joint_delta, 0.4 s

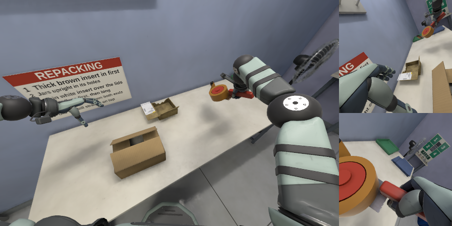R joints 115 19 55 42 76 1 -9, 671 -351 241, 12 6 -99, 51 -86 1, 0, tips 13 34 102, 14 44 103, 4 29 92, -7 23 84. L joints 146 90 64 109 63 -24 -71, 450 337 298, 11 -41 -91, -91 32 -25, 81, tips 13 11 103, 18 -90 104, 3 -90 105, -11 -90 103. Torso joints 713. Base. Head 2 46. Camera 136 4 647, 69 3 -72, 4 -100 0

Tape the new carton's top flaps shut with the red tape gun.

R503505504507499502504500t502517493i502487495m500493492r500495492 L500501500501501500500500i500500500m500501500r500500500 E500500
